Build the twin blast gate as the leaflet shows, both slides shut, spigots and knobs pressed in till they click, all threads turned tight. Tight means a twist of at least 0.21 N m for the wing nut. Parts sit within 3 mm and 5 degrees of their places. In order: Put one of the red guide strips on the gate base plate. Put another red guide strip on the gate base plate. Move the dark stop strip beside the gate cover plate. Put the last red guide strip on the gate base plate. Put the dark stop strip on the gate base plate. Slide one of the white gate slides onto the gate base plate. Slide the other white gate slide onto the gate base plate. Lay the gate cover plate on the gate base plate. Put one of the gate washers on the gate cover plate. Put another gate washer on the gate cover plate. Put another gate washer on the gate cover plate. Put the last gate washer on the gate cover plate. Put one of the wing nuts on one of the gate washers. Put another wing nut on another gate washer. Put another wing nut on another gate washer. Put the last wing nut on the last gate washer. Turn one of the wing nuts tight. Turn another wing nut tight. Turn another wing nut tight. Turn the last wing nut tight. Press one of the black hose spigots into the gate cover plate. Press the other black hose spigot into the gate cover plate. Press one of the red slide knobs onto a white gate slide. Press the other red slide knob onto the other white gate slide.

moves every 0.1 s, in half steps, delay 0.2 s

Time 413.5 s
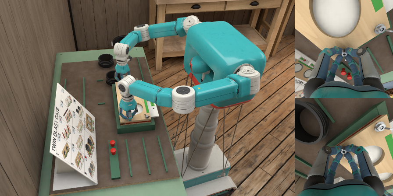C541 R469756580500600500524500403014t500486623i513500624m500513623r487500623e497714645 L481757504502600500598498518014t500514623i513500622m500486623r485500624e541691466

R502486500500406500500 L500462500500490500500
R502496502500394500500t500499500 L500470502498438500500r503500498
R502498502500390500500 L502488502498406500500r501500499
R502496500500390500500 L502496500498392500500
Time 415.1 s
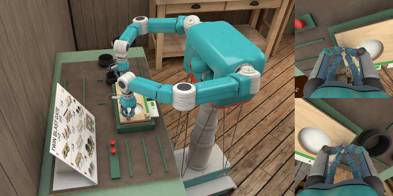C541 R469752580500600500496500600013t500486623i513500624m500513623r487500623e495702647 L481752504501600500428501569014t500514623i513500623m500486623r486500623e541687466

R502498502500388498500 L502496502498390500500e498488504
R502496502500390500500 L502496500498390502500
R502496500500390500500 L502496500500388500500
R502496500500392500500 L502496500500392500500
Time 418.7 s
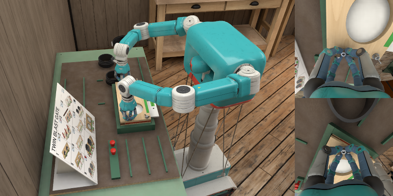C541 R469757580500600500599500484014t500486623i513500623m500513623r486500624e497711646 L482758504502600500553499585014t500513623i513500623m500486624r486500623e541691466

R502498500500612500500 L502496502502612500500
R502498500500612500500e500502500 L500496502500614502500
R502494500500602500500r502500499 L502492502500602502500
R502478500500552502500 L502476502500552500500
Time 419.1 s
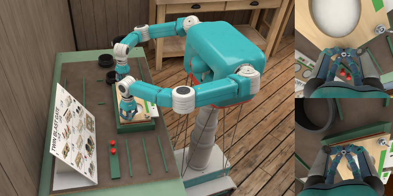C541 R469757580500600499555499417014t500486623i513500623m500513623r486500624e498714645 L482758504502600500598498519013t500513623i513500623m500487623r486500623e541691466

R502464502500492500500 L502462502500490500500
R502466502500438500500 L502470502500438500500
R502486500500406500500i500500499r500500499 L502488500500406500500m500500501
R500498500500394500500i501500500r499500500 L500496500498394500500m500499501
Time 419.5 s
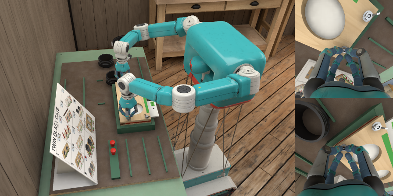C541 R469752580500600499536499407014t500486623i513500623m500513623r488500623e497712645 L481753504501600500600499498012t500513623i513500623m500488622r486500623e541690466

R502498502500392500500 L500498500498392500500
R502496502500390500500 L502498500500390500500
R502496500500390500500 L504496500500390500500
R502498500500390500500 L502496500500390500500
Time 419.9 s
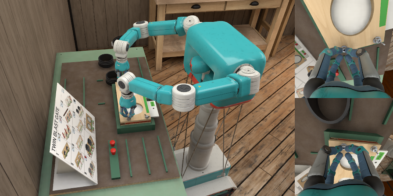C541 R469752580500600500591500459014t500486623i513500623m500513623r487500623e496709646 L481753504501600500573499569013t500513623i513500623m500487623r486500623e541688466

R502498500500390500500 L502498500498390500500
R502496500500390500500 L502498500498390498500e502490502
R502496500500390500500 L502496500500390500500
R502496502500388500500 L502496500500388500500
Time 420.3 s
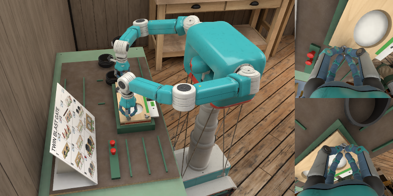C541 R469752580500600500593500537014t500486623i513500623m500513623r487500623e496706646 L481753504501600500501500600013t500513623i513500623m500487623r486500623e541688466

R502498502500390500500 L502498500498390500500
R502498500500390500500 L502498500498390500500
R502498500500390500500 L502496502498390500500
R502496500500390500500 L502496500500390500500
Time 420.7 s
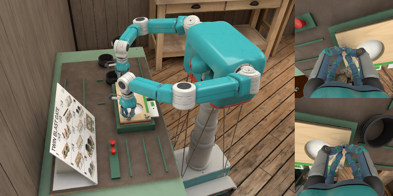C541 R469752580500600500536500593014t500486623i513500623m500513623r487500623e495703647 L481753504501600500428501569013t500513623i513500623m500487623r486500623e541686466

R502496500500390500500 L502498502500390500500
R502496500500390498500 L502498500500390500500
R502498502500390498500 L502496500498390500500
R500498502500390500500 L502496500498390498500
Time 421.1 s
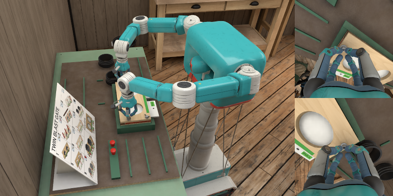C541 R469752580500600500458500591014t500486623i513500623m500513623r487500623e495701647 L481753504501600500400501495013t500513623i513500623m500487623r486500623e541685467

R502496500500390500500 L502496502500390498500
R502496500500390500500 L502498502500390500500
R502496500500390500500 L502498500498390500500
R502498502500390500500 L502496500498390500500
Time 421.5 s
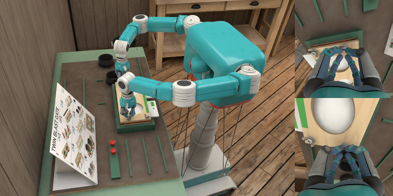C541 R469752580500600500405500532014t500486623i513500623m500513623r487500623e495700647 L481752504501600500435501424013t500513623i513500623m500487623r486500623e541684467

R502498502500398500500 L502496500498398500500e500488504
R502498500500434500500e500506498 L502498500500434500500
R502496498500474500500 L502496502500476500500
R502498500 L502498500500496500500
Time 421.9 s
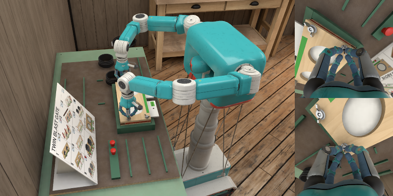C541 R469752580500600500409499458014t500486623i513500623m500513623r487500623e495698647 L481752504501600500504500400013t500513623i513500623m500487623r486500623e541682468

hold
R502500502500502500500 L502500500
R502516500500504500500 L502516500500506500500
R502532500500514500500 L502532500500516500500
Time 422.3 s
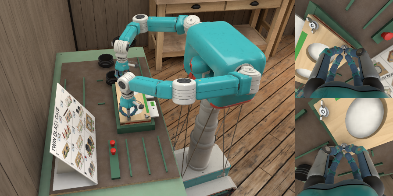C541 R469752580500600500411500454014t500486623i513500623m500513623r487500623e495699647 L481753504501600500509500400013t500513623i513500623m500487623r486500623e541681468

R500524500500552500500 L502524500500552500500
R500506502500590500500 L502506502500590500500
R502498502500608500500 L502498502502608500500
R502498500500610502500 L502498502502610500500
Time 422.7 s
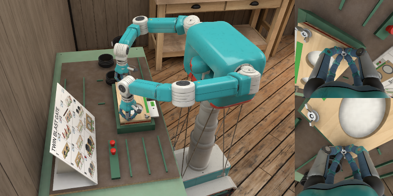C541 R469757580500600500402500479014t500486623i513500623m500514623r487500623e495702647 L481757504501600500482500402013t500513623i513500623m500487623r486500623e541685468

R502498500500612502500t500501500m500499500 L502498502502612502500
R502498502500612500500 L502498502500612502500
R502498502500612500500 L502498502500612500500i500500499
R502498500500612500500m500499500 L502498502502612500500
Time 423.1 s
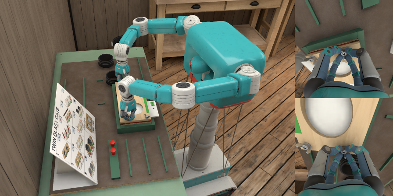C541 R469757580500600500418500557015t500486623i513500623m500514623r487500623e495704647 L481758504501600500415501447013t500513623i514500624m500487623r486500623e541687467

R502498500500612502500t500501500 L500498500502612502500i499500499r501500499
R502498500500612502500 L500496500502612502500
R502498502500610500500 L500496500500610500500
R502498502500612500500 L500498500500612500500
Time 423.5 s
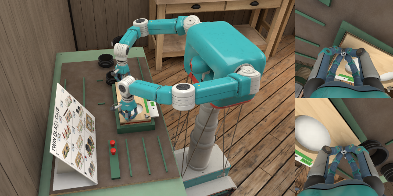C541 R469757580500600500486500599014t500486623i513500623m500514623r487500623e496706647 L482758504501600500403501526013t500513623i514500623m500487623r487500623e541688467

R502498500500614502500 L500498502502612502500i498500500
R502498500500614502500m500499500 L502496502502614502500
R502498500500612500500 L502496502502612500500
R502498502500610500500 L500498502500612500500
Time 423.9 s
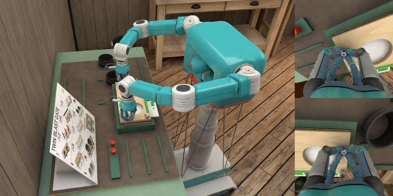C541 R469757580500600500564500577014t500486623i513500623m500514623r487500623e496708646 L481758504501600500453500588013t500513623i514500623m500487623r487500623e541689467

R502498502500612500500 L502498502500614500500
R502498500500612502500 L502496502502612500500r501500500
R502498500500614502500 L502498502502612500500
R502498502500614500500t500501499 L502498502502612500500
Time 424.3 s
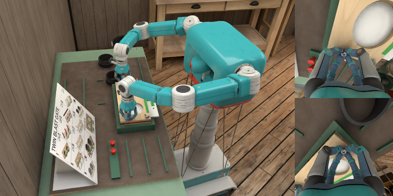C541 R469757580500600500600500506014t500486624i513500623m500514624r487500623e497710646 L481758504501600500534500594013t500513623i513500623m500487623r486500623e541690467

R502498502500614500500 L502498502500614502500
R502498502500612500500 L502498502500614502500
R502498500500612500500e500502500 L502496500502612500500
R502494500500602500500 L502494500502602500500i501500500
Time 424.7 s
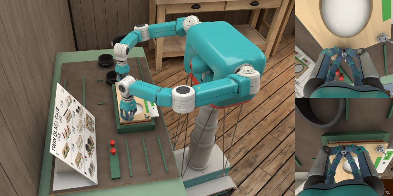C541 R469757580500600500572500430014t500486623i513500623m500514624r487500623e497714645 L481758504501600500592499539013t500513623i513500623m500487623r486500623e541691467

R502478500500550500500m500499499 L500478500500550500500r502500499
R502464500500490500500 L500462500500490500500r503500499
R502468502500438502500 L502468502500436500500
R502486502500406500500 L502488500498406500500
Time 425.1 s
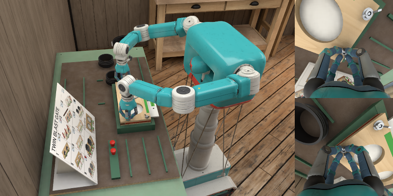C541 R469755580500600500528500404014t500486623i513500623m500513623r487500623e497714645 L481755504502600500599498488013t500513623i514500623m500487623r485500624e541691466

R502496500500392500500m500501500 L502496500498392500500r499500500
R502498500500390500500 L500498500498390500500
R502496500500390500500 L502496500500390500500e498490502
R502498500500388500500t500499500 L502496500500390500500
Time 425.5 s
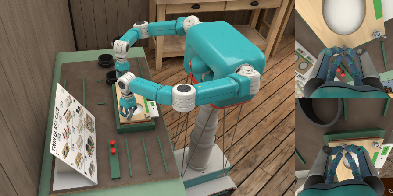C541 R469752580500600500582500443012t500487623i513500623m500513623r487500623e496710646 L481753504501600500585499553013t500513623i514500623m500487623r488500623e541689466

R502498502500390500500 L502496500498390500500
R502498500500390500500 L502498500498390500500
R500496500500390500500 L502498502500390500500
R502496502500392500500 L502498500500392500500
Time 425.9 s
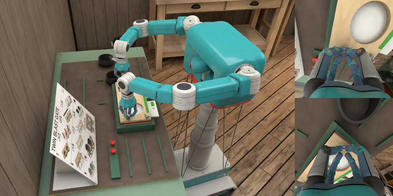C541 R469752580500600500598500520014t500486623i513500623m500513623r487500623e496707646 L481753504501600500519500598013t500513623i514500623m500487623r486500623e541687466

R502496500500392500500 L502496500498390500500
R502498500500390500500 L502496500498390500500
R502498502500388500500 L502498502500390500500
R502496502500390500500 L502498500500390500500
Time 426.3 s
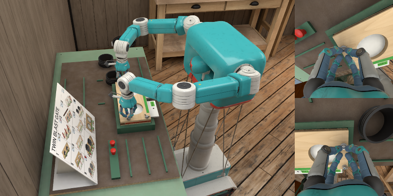C541 R469752580500600500553500585014t500486623i513500623m500513623r487500623e495704647 L481753504501600500442501582013t500513623i514500623m500487623r486500623e541686467

R502496500500390500500 L502496500498388500500
R502496500500390500500 L502496500498390500500
R502498500500388498500 L502498502500390500500
R502498500500390498500 L502498502500390500500
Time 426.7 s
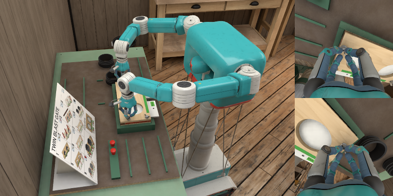C541 R469752580500600500475500597014t500486623i513500623m500513623r487500623e495702647 L481753504501600500401501514013t500513623i514500623m500487623r486500623e541685467

R500498500500390500500 L502496500500390498500e500484506
R502496502500390500500 L502496500498390500500
R502496502500390500500 L502496500498388500500
R502496500500390500500 L502498500498390500500
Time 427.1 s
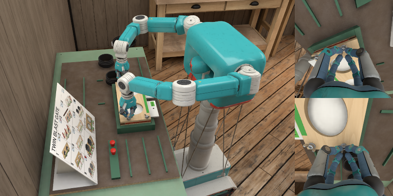C541 R469752580500600500413500549014t500486623i513500623m500513623r487500623e495700647 L481753504501600500421501439013t500513623i514500623m500487623r486500623e541683467

R502498500500390500500 L502498500500392500500
R502498500500396500500 L502496502500398500500
R502498500500436500500 L502496500500434500500
R502496500500476500500
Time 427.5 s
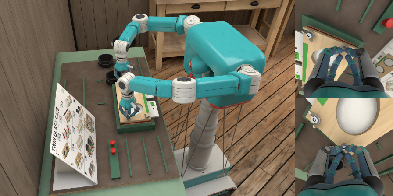C541 R469752580500600500404500471014t500486623i513500623m500513623r487500623e495699647 L481753504501600500490500401013t500513623i514500623m500487623r486500623e541680468

L502498500
hold
R502500500 L502500500
R502516500500506500500 L502516500500506500500
R502532500500518500500 L502532500500518500500
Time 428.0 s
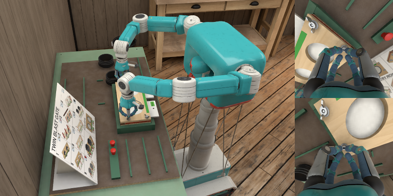C541 R469752580500600500412500453014t500486623i513500623m500513623r487500623e495698647 L481753504501600500509500400013t500513623i514500623m500487623r486500623e541680469

R502524502500554500500 L502524502500552500500
R502508502500590500500 L502506502500590500500
R502498500500608502500 L502496502500608500500
R502498500500610502500 L502498502502610500500
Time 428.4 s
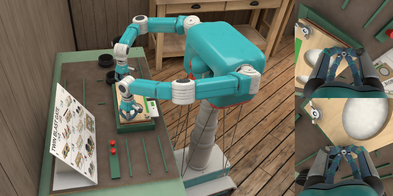C541 R469757580500600500405500470014t500486623i513500623m500514623r487500623e495701647 L481758504501600500491500400013t500513623i514500623m500487623r486500623e541683469

R502498500500610500500 L500498502502612502500t500500499
R502498502500612500500e504516500 L502498502502612502500
R502498502500612500500 L502498502502612500500
R502498500500614502500 L500496502500614500500
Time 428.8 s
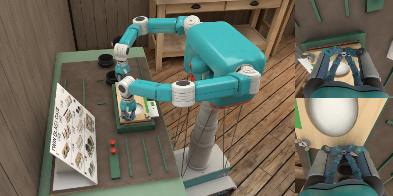C541 R469757580500600500412500548014t500486623i514500623m500514623r486500623e495703647 L481758504501600500422501438014t500514623i514500623m500487623r486500623e541685468

R502498500500614502500 L502498502500614502500t500499500
R502498502500612502500i499500500 L502496502502614502500
R502498502500612500500 L502496502502612500500
R502498502500614500500 L502498502500612500500t500499500
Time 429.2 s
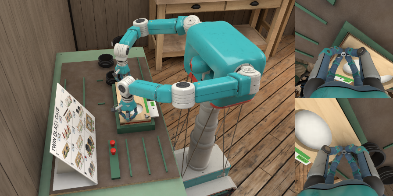C541 R469757580500600500476500597014t500486623i514500623m500514623r486500623e496706647 L481758504501600500401501516014t500514623i514500623m500486623r486500623e541687468

R502498502500612502500 L502498502500612500500
R502498500500612502500 L502496502502612500500
R502498500500612500500 L502498500502612500500
R502498502500612500500 L502498500502612502500
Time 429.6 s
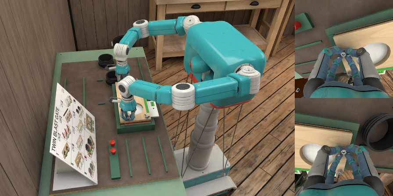C541 R469757580500600500555500584014t500486623i514500623m500514623r486500623e496708646 L481758504502600500445501583014t500513623i514500623m500486623r486500623e541688467

R502498502500612500500 L502498500502612502500m500502499
R502498500500612500500 L500496500500612500500
R502498500500612502500i499500499 L500498500500612500500m500502499
R502498500500614502500 L500498502502614500500m500502499
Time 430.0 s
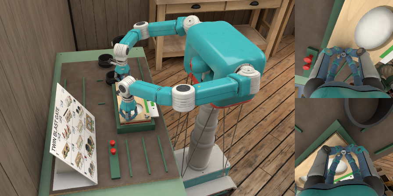C541 R469757580500600500599500516014t500486623i514500623m500514623r486500623e497711646 L482758504501600500524499597015t500513623i514500623m500485624r486500623e541690467

R502498500500612500500r501500499 L502496502502612502500m500502499
R502498500500612500500 L502496502502612502500
R502498500500612500500e500502500 L502498502502610500500
R502494500500602500500i499500500r502500500 L500494502500602500500
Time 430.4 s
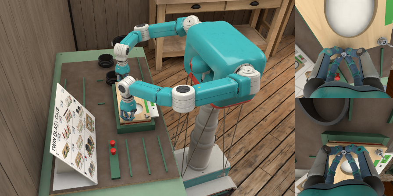C541 R469758580500600500578500438014t500486623i513500623m500514623r486500623e498714645 L482758504501600500588499548014t500513623i514500623m500486623r486500623e541691467

R502476502500548500500 L500478502500550500500m500502500
R502462502500488500500 L502462502500490500500
R502468502500438502500 L502468502500438500500
R502488500500406500500 L502486500498406500500m500501500
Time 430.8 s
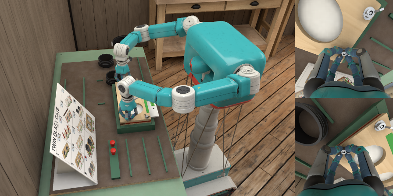C541 R469756580500600500526500403014t500486623i514500623m500514623r486500624e497714645 L481757504502600500599498486014t500514623i514500623m500486623r486500623e541691467

R500498500500392500500i501500500r499500500 L502498500498392500500m500499500
R500498500500390500500r499500500 L502498500498390500500
R502496500500390500500 L502496500500388500500
R504496502500390500500 L502496500500390500500
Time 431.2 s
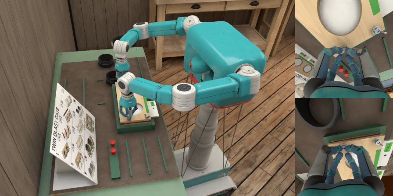C541 R469753580500600500576500435014t500486623i513500623m500514623r488500623e496710646 L481753504501600500590499544012t500513623i514500623m500488623r486500623e541688466

R502498502500390500500 L502498500498390500500
R502496500500390500500 L502498500498390500500e500488502
R502496500500390500500 L502498500500390500500
R502498500500390500500 L502496500500390500500
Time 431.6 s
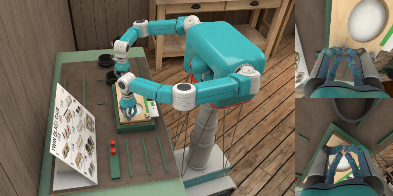C541 R469753580500600500599500510014t500486623i514500623m500514623r487500623e496707647 L481753504501600500529500596013t500513623i514500623m500487623r486500623e541687466

R502498500500390500500 L502496500500390500500
R502496502500390500500 L502496500498390500500
R502496502500390500500 L502498500498390498500
R502496500500390500500 L502498502498390500500
